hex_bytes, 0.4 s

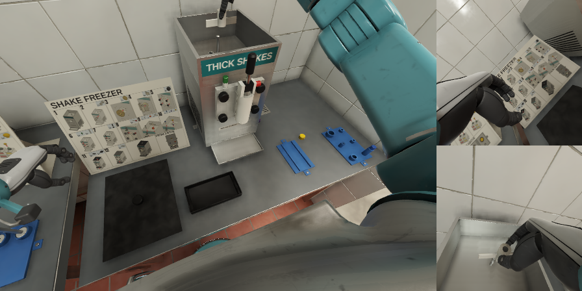R 15 172 616, -33 94 6, 18 1 98, 13, tips 15 26 124, 16 63 126, 7 45 63. L -392 375 186, -6 95 31, 17 31 -93, 36, tips 16 -21 124, 24 -72 125, 6 -72 125. Base. Camera 1343, 0 82 57, 100 0 0

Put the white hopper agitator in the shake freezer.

83E82F8F580E8037E6FFF7F67BC8137EB84581A800800800800800800800800800A0F800800800800800800800800800800800800
